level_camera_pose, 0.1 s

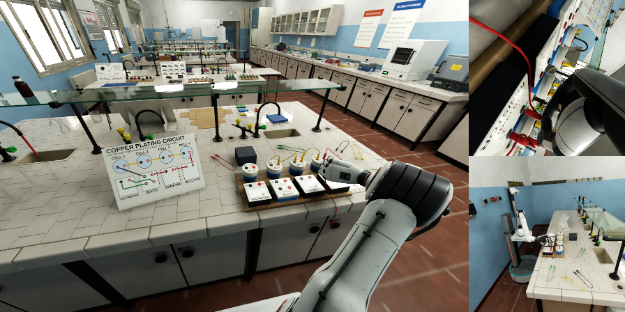R 491 582 711, 15 32 94, -99 5 15, 0, tips 25 57 155, 27 74 157, 9 62 97, -14 57 87, -30 57 78. Base. Camera 1599, 0 58 81, 100 0 0
R623646428515532594401505515000t500500500i500500500m500500500r500500500l500500500 B500500500

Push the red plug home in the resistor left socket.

R623648428515532594401505515000t501508496i501492495m500500496r500501496l500501497
